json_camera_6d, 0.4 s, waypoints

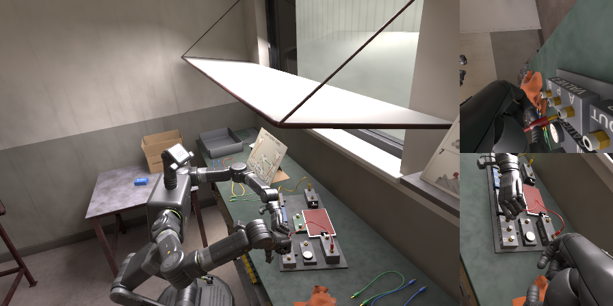R 165 377 1039, 11 89 44, 64 -40 65, 14, tips 17 26 106, 17 67 107, 7 44 74, -10 40 66, -21 39 60. L 274 390 1289, 74 66 -15, 53 -42 74, 1, tips 18 -34 106, 19 -56 107, 7 -45 62, -10 -43 55, -22 -42 50. Base. Camera 1025, -13 -90 -42
{"right": {"position": [0.165, 0.377, 1.039], "rotation": [-0.758, -0.213, 0.617, 0.644, -0.403, 0.651], "gripper": 0.014, "thumb": [0.017, 0.026, 0.106], "index": [0.017, 0.067, 0.107], "middle": [0.007, 0.044, 0.074], "ring": [-0.010, 0.040, 0.066], "little": [-0.021, 0.039, 0.060]}, "left": {"position": [0.274, 0.390, 1.289], "rotation": [-0.423, 0.621, 0.660, 0.527, -0.424, 0.737], "gripper": 0.001, "thumb": [0.018, -0.034, 0.106], "index": [0.019, -0.056, 0.107], "middle": [0.007, -0.045, 0.062], "ring": [-0.010, -0.043, 0.055], "little": [-0.022, -0.042, 0.050]}, "base": [0.000, 0.000, 0.000]}

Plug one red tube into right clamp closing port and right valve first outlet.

{"right": {"position": [0.165, 0.377, 1.039], "rotation": [-0.757, -0.213, 0.617, 0.644, -0.403, 0.651], "gripper": 0.014, "thumb": [0.017, 0.026, 0.106], "index": [0.017, 0.067, 0.107], "middle": [0.006, 0.044, 0.075], "ring": [-0.009, 0.040, 0.066], "little": [-0.022, 0.039, 0.059]}, "left": {"position": [0.274, 0.395, 1.290], "rotation": [-0.424, 0.620, 0.660, 0.527, -0.424, 0.737], "gripper": 0.001, "thumb": [0.019, -0.043, 0.101], "index": [0.021, -0.047, 0.102], "middle": [0.007, -0.045, 0.061], "ring": [-0.010, -0.044, 0.055], "little": [-0.021, -0.041, 0.051]}, "base": [0.000, 0.000, 0.000]}
